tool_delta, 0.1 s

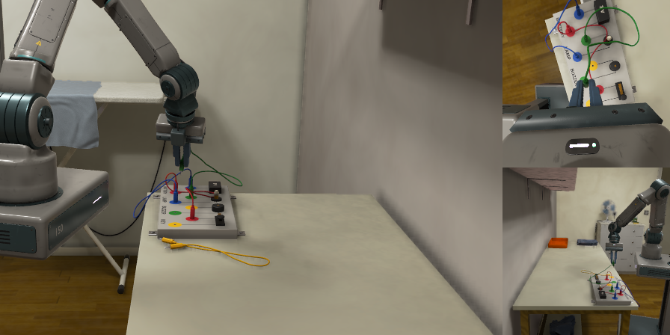R -152 440 1610, 0 93 38, 100 3 -9, 10. Camera 605, 1 27 96, 100 -4 0

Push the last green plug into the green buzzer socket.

R482491531500519498490
